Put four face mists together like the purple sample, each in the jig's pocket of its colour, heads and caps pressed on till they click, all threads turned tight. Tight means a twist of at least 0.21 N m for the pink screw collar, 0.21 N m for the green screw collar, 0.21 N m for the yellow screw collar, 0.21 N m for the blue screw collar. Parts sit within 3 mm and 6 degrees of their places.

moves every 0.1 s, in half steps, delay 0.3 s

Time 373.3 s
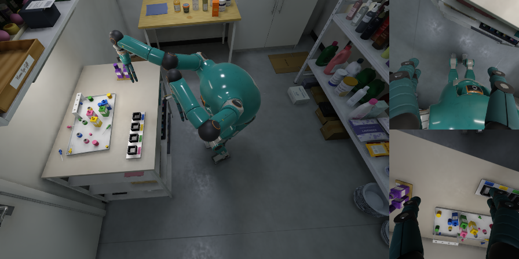C559 R389697478500600500538500408126t500425646i512574647m488574647e457663457 L468705408501600500462500592126t500575645i512426647m488426647e506664346

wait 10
R500494500 L500496500e494504498
R502482501e492504494 L502484501e482508497
R502468501499500502500e489500492 L502468501499500502500e477502498
R501456498e490488497 L500456500e480490501
R503444500e489478505 L502446501e482482504
R502450501500500500500e491474506 L502450501e488478504
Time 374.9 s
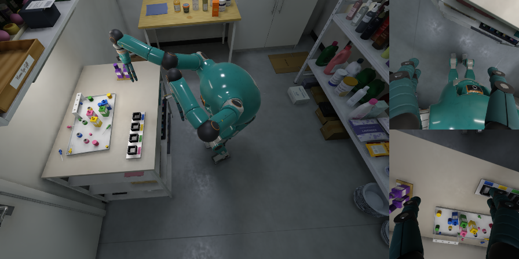C559 R389694479499600500538500408126t500425646i512574647m488574647e455663457 L469703408500600500462500592126t500575645i512426647m488426647e503665346

R502454501e495470507 L502456501e495472504
R502456501e498468506 L502456501499500502500e498470503
R502456501499500502500e500464507 L502456501e499468504
R502456501e506458509 L500456500e504466505
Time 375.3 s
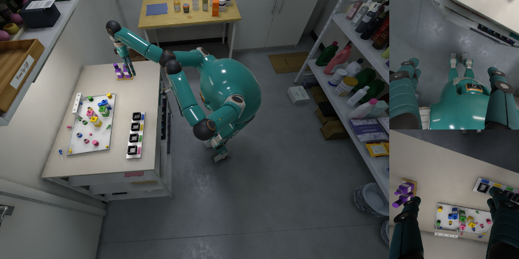C559 R390681479499600499538500408126t500425646i512574647m488574647e454657458 L469690408500600500462500592126t500575645i512426647m488426647e501659347

R503458500e506456512 L500460500e505466506
R500462500e505460513 L502462501e507468505
R500464500e504462515 L500464500e508468506
R500468500e504464515 L498468499e508472506
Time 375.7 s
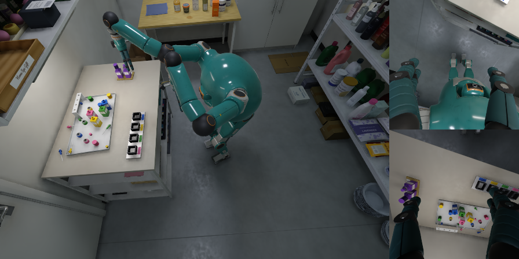C559 R390672479498600499538500408126t500425646i512574647m488574647e455648460 L469681408499600500462500592126t500575645i512426647m488426647e501652348

R498476499501500498500e502470518 L498472499e507480507
R494486498e502474521 L496480499501500498500e511482508
R492500497501500498500e498486516 L494496498502500497500e507496505
R494514498 L494510498e497510500
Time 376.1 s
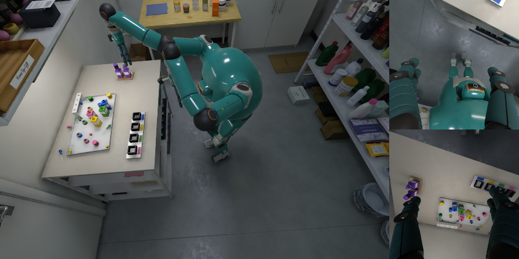C559 R390664479498600499538500408126t500425646i512574647m488574647e455641463 L469673408499600499462500592126t500575645i512426647m488426647e503646350

R496514499500500497500 L497510498e491514499
hold
hold
L513496485e522490486
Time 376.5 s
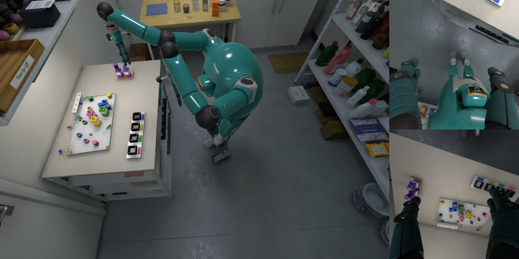C559 R389666479500600500538500408126t500425646i512574647m488574647e455640465 L468674408501600501462500592126t500575645i512426647m488426647e503647350

L523498465e548482470
R500498497 L536498442e576474458
L545498429e601466454
L549498420e613472455
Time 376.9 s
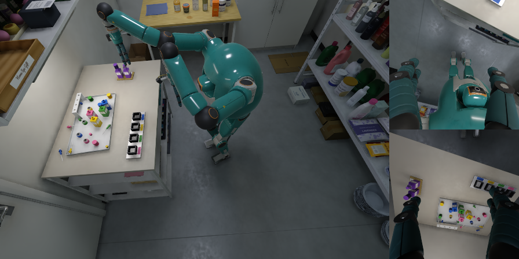C559 R389665479500600499538499408126t500425646i512574647m488574647e455640466 L471673404501600500462500592126t500575645i512426647m488426647e508645347

L551496418e605492459
L551498418e590510466
L551500418e586516473
L552500417e589516478
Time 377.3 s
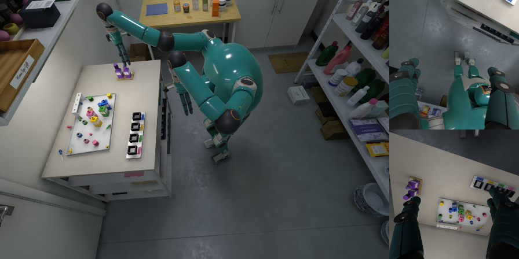C559 R389665478500600499538500408126t500425646i512574647m488574647e455639466 L481673387500600501462499592126t500575645i512426647m488426647e530640338

L552498417
L552496417
L551500418
L548498421
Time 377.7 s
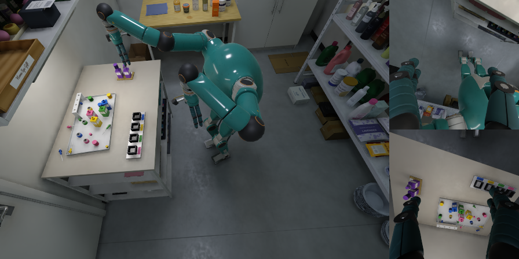C559 R389664478500600499538500408126t500425646i512574647m488574647e455639466 L493673369500600501462499592126t500575645i512426647m488426647e550644333

L545498426
L536500442
L526500460
L512500479
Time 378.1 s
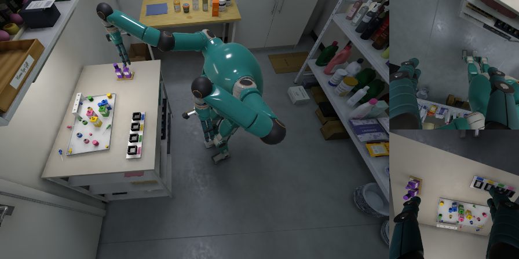C559 R389665478500600499538500408126t500425646i512574647m488574647e455639466 L503673352500600501462499592126t500575645i512426647m488426647e567647333

hold
hold
hold
hold
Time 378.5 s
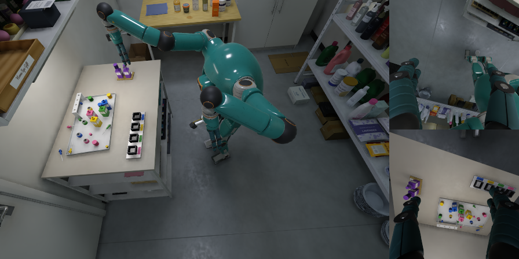C559 R389665478500600499538500408126t500425646i512574647m488574647e455639466 L507673347500600501462499592126t500575645i512426647m488426647e572648334

R502498501502500501500
R499500504
R497500508504502501500
R495500514506504502500
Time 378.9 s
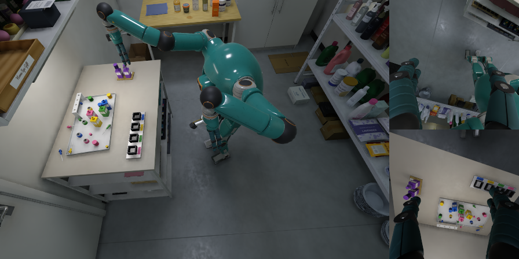C559 R389665479500600500538500408126t500425646i512574647m488574647e455639465 L507673347501600501462500592126t500575645i512426647m488426647e572648334

R493500517508506503500
R492500521508506503500e492512501
R491498526509506504500e489516502
R491498530511508505500e490516500
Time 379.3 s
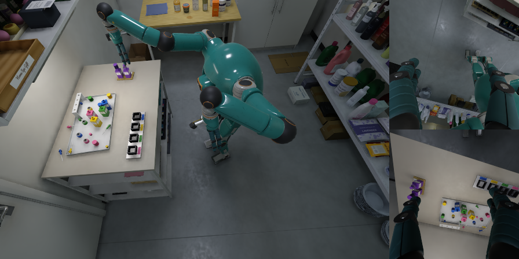C559 R388665482498600505535505406126t500425646i512574647m488574647e455640466 L507673347501600501462500592126t500575645i512426647m488426647e572648334

R490496535514510508500e493514500
R489498536517510507500e490518500
R489492539519510508500e489518502
R490494542520512509500e487524501
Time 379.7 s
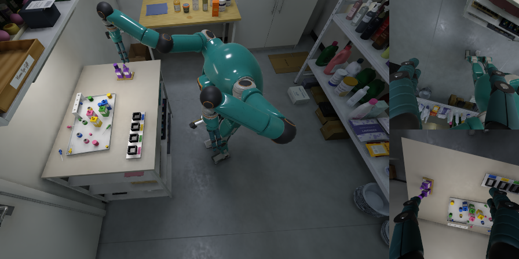C559 R386664488495599513530514405126t500425646i512574647m488574647e452644466 L507673347501600501462500592126t500575645i512426647m488426647e572648334

R492488543522512511500e487524501
R493488541523512509500e487526501
R492486543526512509500e486530502
R493480544529512511500e486530502
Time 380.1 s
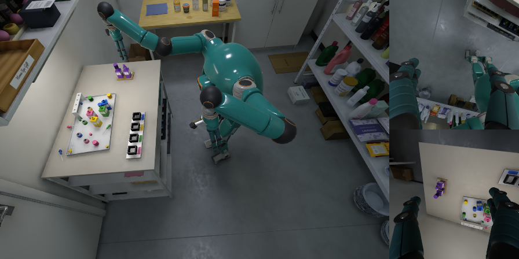C559 R383662499489595530519532407126t500425646i512574647m488574647e450648466 L507673347501600501462500592126t500575645i512426647m488426647e572648334

R495476541531512512500e489532502
R499474536532512513500e489536502
R498470533535512513500e486540502
R500468527535510513500e488540504 L500500500
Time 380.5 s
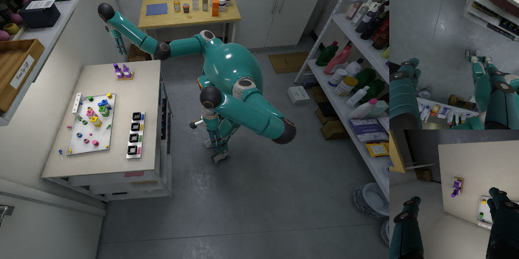C559 R382658507486586548508550414126t500425646i512574647m488574647e447655467 L507673347500600500462500592126t500575645i512426647m488426647e572648334

R502468521538508512500e488544504
R506456516540508513500e492542504
R507464505541508512500e489548505
R506460495544506514500e489550505
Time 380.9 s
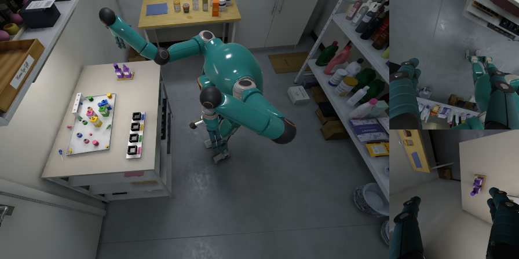C559 R382650514482568571496571430126t500425646i512574647m488574647e444663467 L507672347500600500462500592126t500575645i512426647m488426647e572648334

R509458484546504515500e494552505
R510462475547504514500e495554507
R510462465548502515500e494556508
R508466457551500514500e494560513
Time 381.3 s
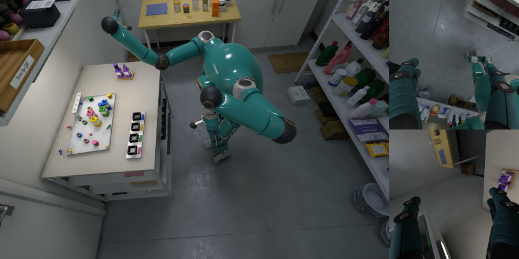C559 R384639513480536591484591461126t500425646i512574647m488574647e443674468 L507673347501600500462500592126t500575645i512426647m488426647e572648334

R506470453555498512500e493564520
R504470449560496513500e494568530
R499474446568494511500e493578541
R491478440581494511500e492588560
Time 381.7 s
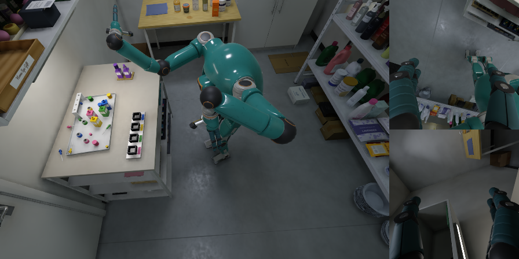C559 R386630503478495597474596499126t500425646i512574647m488574647e441687471 L507673347500600501462500592126t500575645i512426647m488426647e572648334

R486486434590492505500e490592579
R481494433596492499500e493590600
R480502442594496496500e496580613
R480502459589500492500
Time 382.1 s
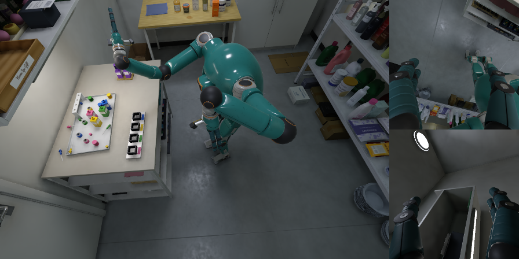C559 R384625488474438575467578553126t500425646i512574647m488574647e440705483 L507673347501600501462500592126t500575645i512426647m488426647e572648334

R485496477583508490500
R491488491578514494500e500524620
R500480503574518496500e504510616
R510474507572520499500e507498615
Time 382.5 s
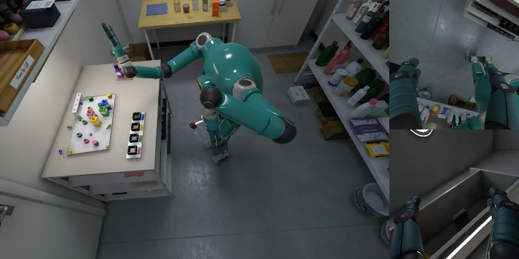C559 R380624479471409529471538588126t500425646i512574647m488574647e439719508 L507673347501600501462500592126t500575645i512426647m488426647e572648334

R522472501570520501500
R528478485569518503500
R533486464569512503500
R534502441572504499500
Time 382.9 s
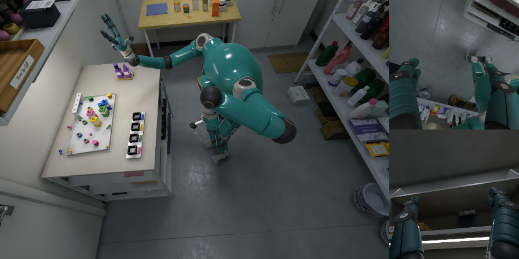C559 R383619478470407476488479597126t500425646i512574647m488574647e440719533 L507673347501600501462500592126t500575645i512426647m488426647e572648334

R531522419569492490500
R527544399568480477500
R521564387565472463500e485420531
R514584387561472448500e482408522
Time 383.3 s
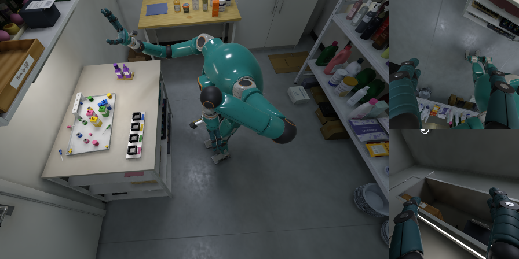C559 R390622462468433433485434574126t500425646i512574647m488574647e441709549 L507673347501600501462500592126t500575645i512426647m488426647e572648334

R505598403558478436500e481408509
R499600428553488429500e486412502
R494600457548498429500e490414500
R489594485545508434500e496420502
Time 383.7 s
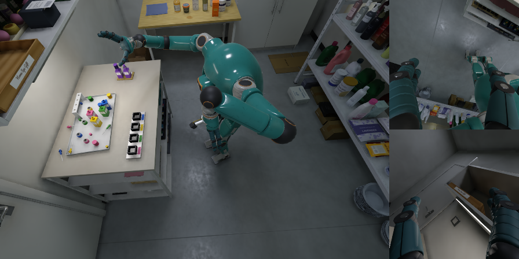C559 R393639441466476409450422539126t500425646i512574647m488574647e437692553 L507673347501600500462500592126t500575645i512426647m488426647e572648334

R487594508542518434500e499428502
R485582528538526439500e504430505
R486578544534532441500e508438506
R492570556531538446500e511442505
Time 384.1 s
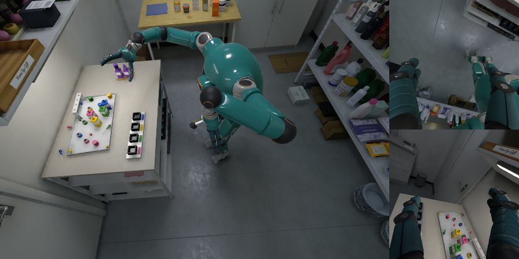C559 R390664438461531413415452521126t500425646i512574647m488574647e436675554 L507673347501600500462500592126t500575645i512426647m488426647e572648334

R502564563529540449500e513448506
R511566564526540450500e511456505
R522560562524540453500e513460506
R533558558523540457500e510466503
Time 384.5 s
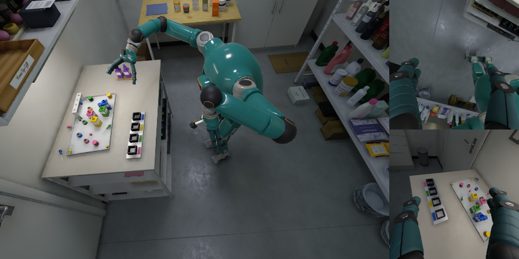C559 R389680451459565436410482539126t500425646i512574647m488574647e438663555 L507673347501600501462500592126t500575645i512426647m488426647e572648334

R541552553522538459500e509472501
R546554550521534461500e507476500
R549548545520532465500e508480503
R552542541519530469500e507480500
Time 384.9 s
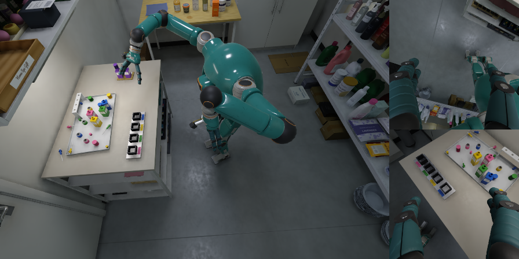C559 R396692463466584457421499561126t500425646i512574647m488574647e441655557 L507673347501600501462500592126t500575645i512426647m488426647e572648334

R551538539518526471500e507480500
R552536537519524474500e504488501
R549532535518522478500e503492500
R544526531516520482500e504488498
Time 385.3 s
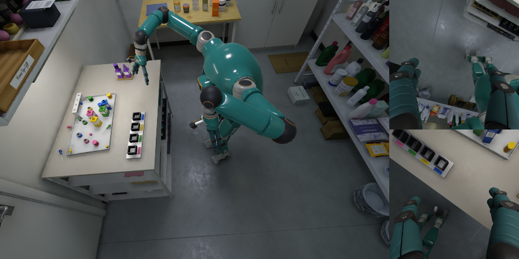C559 R409703474482596478440507579126t500425646i512574647m488574647e443651557 L507673347501600501462500592126t500575645i512426647m488426647e572648334

R539524528514518483500e503492500
R536520525513516485500e503492500
R531514522512514486500
R528512520511512488500
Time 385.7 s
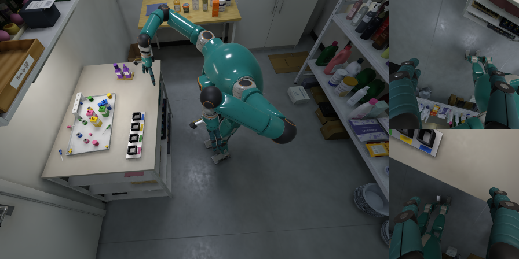C559 R417708481492599490452505587126t500425646i512574647m488574647e444649558 L507673347501600501462500592126t500575645i512426647m488426647e572648334

R521508515507508493500
R515506510506506495500
R510504507505504496500
hold
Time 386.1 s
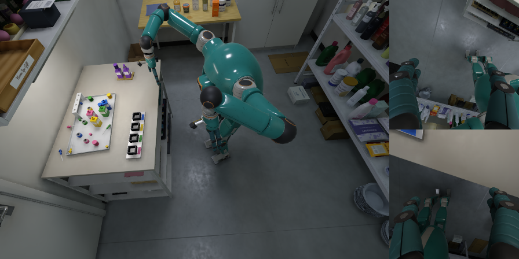C559 R424711485499600498460501592126t500425646i512574647m488574647e444648558 L507673347501600501462500592126t500575645i512426647m488426647e572648334

hold
hold
B503498503
B512494513
B525489527
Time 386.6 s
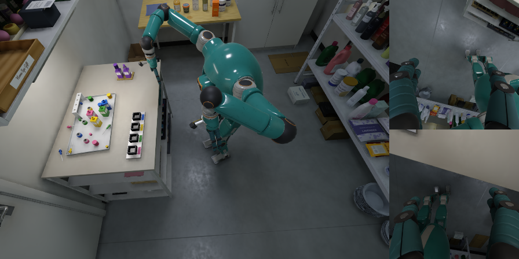C559 R425711486500600500462500592126t500425646i512574647m488574647e444648558 L507673347501600501462500592126t500575645i512426647m488426647e572648334

B537483540
B547479551
B553477557
B555476559
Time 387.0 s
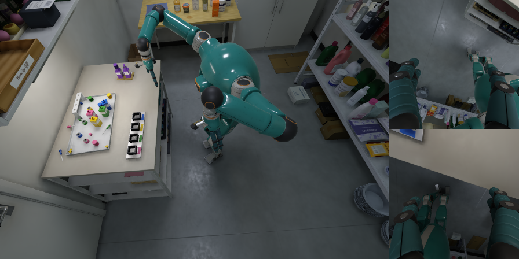C559 R414711478500600500455500589126t500425646i512574647m488574647e427648551 L506673345500600501455500589126t500575645i512426647m488426647e571648337

B554476559
B549478553
B542481545
B531486534
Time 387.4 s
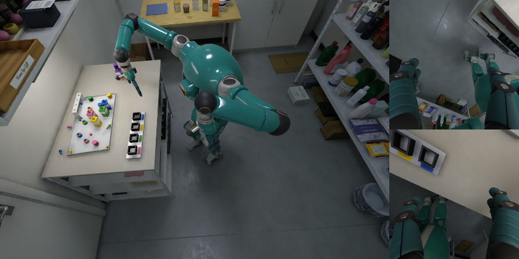C559 R384711452500600500438500579126t500425646i512574647m488574647e388648529 L501673340500600501438500579126t500575645i512426647m488426647e568648344

B518492521
hold
hold
hold
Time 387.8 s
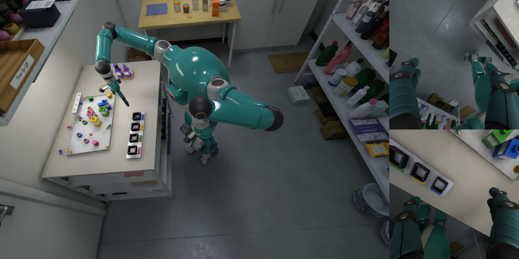C559 R372712438501600500431500573126t500425646i512574647m488574647e366648512 L498673337501600501432500573126t500575645i512426647m488426647e565648348

hold
hold
hold
hold
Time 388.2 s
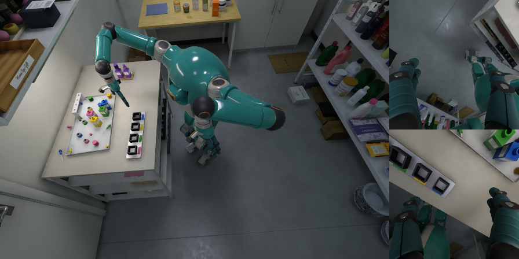C559 R374711438500600500431500573126t500425646i512574647m488574647e367648512 L500673337500600501432500573126t500575645i512426647m488426647e565648348

R488496496500504500500t500502500i500499500m500499500
R468494490500508500500t500510500i500490500m500490500
R445506481500518500500t500512500i500488500m500488500
R425522474500532500500t500510499i500489499m500489499
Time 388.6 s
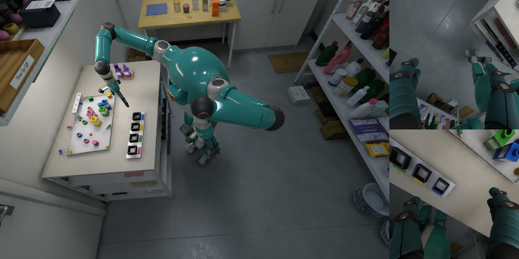C559 R372711438500600500433500574126t500427646i512573647m488573647e366648512 L500673337500600501432500573126t500575645i512426647m488426647e565648348

R405534467500548500500t500508499i500490499m500490499
R393540464499560502500t500506500i500489500m500489500
R387544462500566503500t500506500i500488500m500488500e488520440
R387544462500564503500t500506500i500487500m500487500
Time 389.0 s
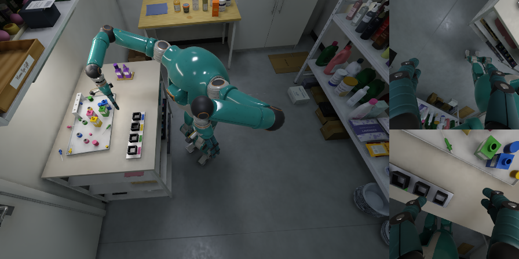C559 R354716431501600500456500590100t500440645i512557646m488557646e364651506 L500673337500600501432500573126t500575645i512426647m488426647e565648348

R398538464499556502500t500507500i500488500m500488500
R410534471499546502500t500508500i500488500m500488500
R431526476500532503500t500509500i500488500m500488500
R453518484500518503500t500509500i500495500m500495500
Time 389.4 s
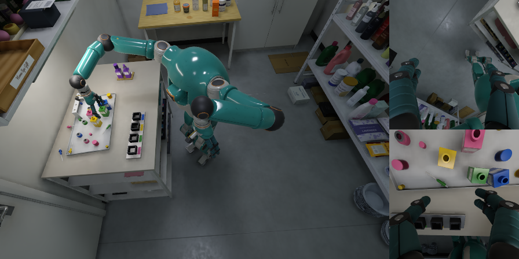C559 R334724424501600500495500600080t500447645i512544646m488544646e362657492 L500673337500600501432500573126t500575645i512426647m488426647e565648348

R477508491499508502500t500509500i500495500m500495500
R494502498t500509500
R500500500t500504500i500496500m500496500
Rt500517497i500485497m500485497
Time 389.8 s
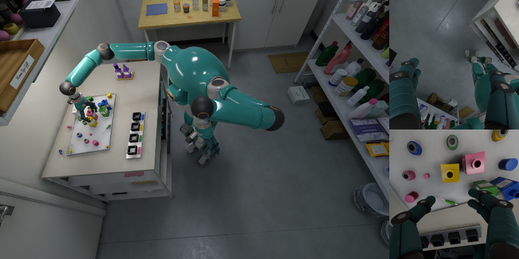C559 R323728420501600500512500599060t500458646i512534647m488534647e362662483 L500673337500600501432500573126t500575645i512426647m488426647e565648348

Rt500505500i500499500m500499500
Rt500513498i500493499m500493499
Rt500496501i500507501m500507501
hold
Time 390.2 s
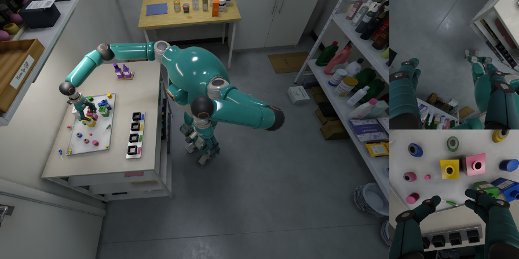C559 R323728420500600500512500599037t500471644i512525645m488525645e362662483 L500673337500600501432500573126t500575645i512426647m488426647e565648348

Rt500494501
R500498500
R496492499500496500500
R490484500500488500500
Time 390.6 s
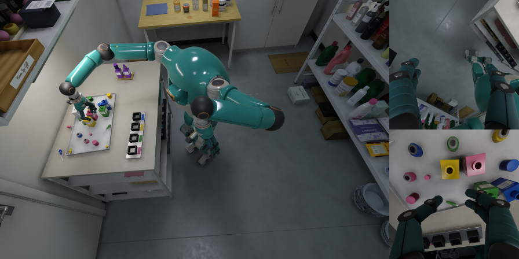C559 R323728420500600500512500599046t500468645i512531646m488531646e362662483 L500673337500600501432500573126t500575645i512426647m488426647e565648348

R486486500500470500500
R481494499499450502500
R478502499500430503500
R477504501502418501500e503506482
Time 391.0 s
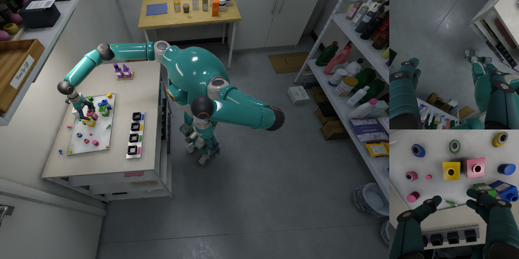C559 R321726420500600500501500600047t500467645i512531646m488531646e362662482 L500673337500600501432500573126t500575645i512426647m488426647e565648348

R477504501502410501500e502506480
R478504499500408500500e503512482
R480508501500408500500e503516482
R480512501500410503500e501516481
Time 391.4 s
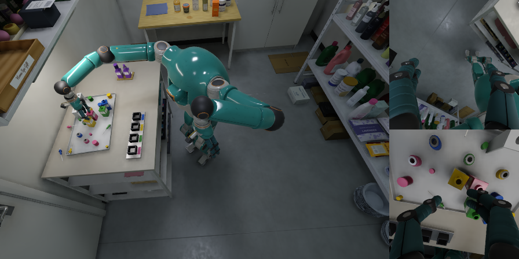C559 R315726420500600500438500579047t500467645i512532646m488532646e363664478 L500673337500600501432500573126t500575645i512426647m488426647e565648348

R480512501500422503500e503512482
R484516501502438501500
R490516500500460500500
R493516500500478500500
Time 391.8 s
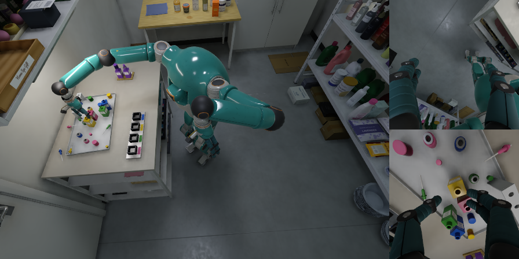C559 R311729421500600500404500528047t500467645i512532646m488532646e363667474 L500673337500600501432500573126t500575645i512426647m488426647e565648348

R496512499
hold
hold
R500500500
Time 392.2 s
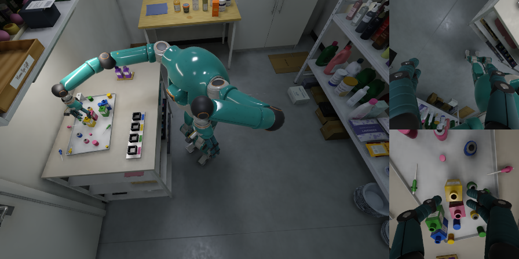C559 R310732420500600500401500514047t500467645i512532646m488532646e364670472 L500673337500600501432500573126t500575645i512426647m488426647e565648348

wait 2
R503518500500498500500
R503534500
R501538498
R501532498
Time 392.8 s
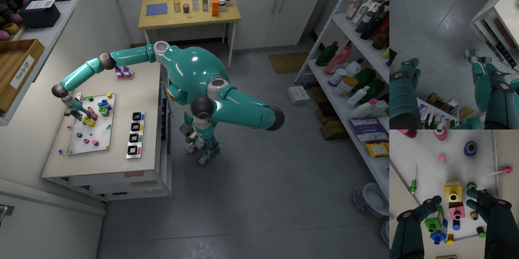C559 R310733420500600500401500514047t500467645i512532646m488532646e364670472 L500673337500600501432500573126t500575645i512426647m488426647e565648348

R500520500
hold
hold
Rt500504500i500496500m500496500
